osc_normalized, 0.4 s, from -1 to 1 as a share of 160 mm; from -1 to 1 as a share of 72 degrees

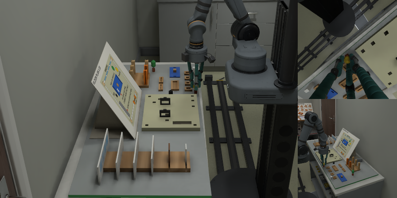R 287 -90 54, -1 1 -100, -6 100 1, 22. Base. Camera 334 1670 958, 9 -87 -48, -100 -8 -4

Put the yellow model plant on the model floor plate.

[0.118, 0.073, 0.222, -0.001, -0.001, 0.021, 1.00, 0.000, 0.000, 0.000]
